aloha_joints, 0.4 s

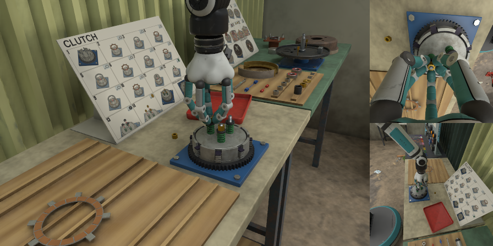R joints 2 39 103 0 38 -129, 595 -21 102, 0 0 -100, -59 81 0, 17, tips 0 -18 146, 15 -5 145, 9 13 146, -10 13 146, -17 -6 146. Torso joints 733. Camera 331 532 398, 46 -76 -45, -87 -49 -6
[0.042, 0.687, 1.790, 0.004, 0.664, -2.246, 0.11, 0.000, -0.018, 0.146, 0.015, -0.005, 0.145, 0.009, 0.013, 0.146, -0.010, 0.013, 0.146, -0.017, -0.006, 0.146, 0.733]

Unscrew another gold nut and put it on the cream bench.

[0.041, 0.687, 1.790, 0.003, 0.664, -1.399, 0.12, 0.000, -0.018, 0.146, 0.017, -0.005, 0.147, 0.010, 0.014, 0.146, -0.010, 0.015, 0.147, -0.017, -0.005, 0.147, 0.733]
